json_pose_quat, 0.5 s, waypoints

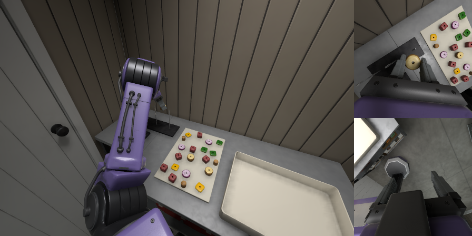R 374 -403 356, 0 0 -100, 0 -100 0, 94. L 428 683 204, 37 -8 -92, -22 -98 0, 38. Base. Head 55 36. Camera 101 71 620, 46 66 -59, 82 -58 0
{"right": {"position": [0.374, -0.403, 0.356], "rotation": [0.000, -1.000, 0.000, 0.000], "gripper": 0.094}, "left": {"position": [0.428, 0.683, 0.204], "rotation": [0.022, 0.975, -0.108, 0.193], "gripper": 0.038}, "base": [0.000, 0.000, 0.000], "head": [0.957, 0.632]}

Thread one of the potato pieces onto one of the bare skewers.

{"left": {"position": [0.462, 0.672, 0.203], "rotation": [0.022, 0.975, -0.107, 0.193], "gripper": 0.036}, "head": [0.955, 0.631]}
